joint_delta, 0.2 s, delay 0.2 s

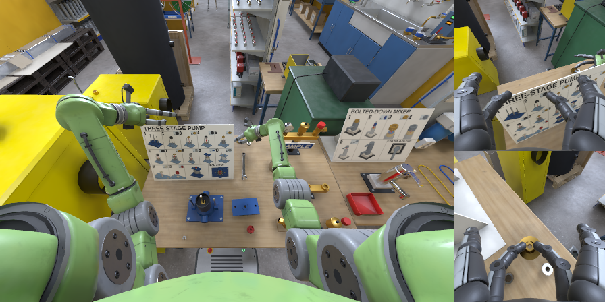R joints 2 10 46 37 62 -82 51, 684 -71 79, 42 57 -71, 81 -58 1, 126, tips 18 -89 140, 18 84 142, -18 14 149, -18 -13 148. L joints 27 -21 86 73 75 -119 101, 567 284 346, 72 -26 -64, -34 -94 0, 126, tips 18 85 141, 18 -84 142, -18 -39 147, -18 39 147. Torso joints 777. Base. Head 0 55. Camera 107 1 753, 57 0 -82, 0 -100 0

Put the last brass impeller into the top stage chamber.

R546382664573564340604500t500500500i500499500m500486495r500514495 L499501499499499501500499t500501500i500499500m500500500r500500500 B500500500
